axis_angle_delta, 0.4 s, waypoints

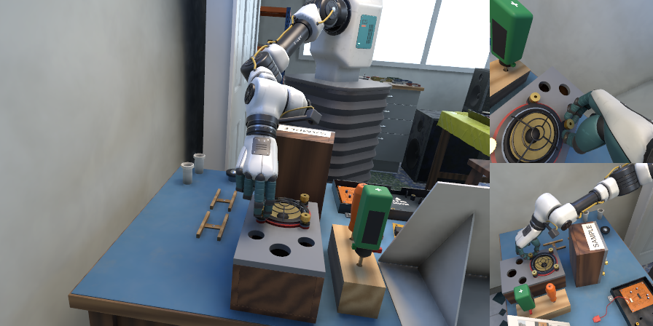R 428 -689 140, -1 0 -100, 79 -61 0, 18, tips 15 31 124, 24 63 125, 6 63 125, -9 40 63, -21 39 57. Base. Camera 878 -1057 456, -76 54 -36, 55 83 7

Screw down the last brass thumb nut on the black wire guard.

position: 0.1 -0.2 0.0; rotation: 0.02 0.00 1.00 25.4; gripper: 1.8; thumb: 0.0 0.0 0.0; index: 0.0 0.0 0.0; middle: -0.1 -0.1 0.0; ring: 0.0 0.0 0.2; little: 0.0 0.0 0.2
base: 0.0 0.0 0.0
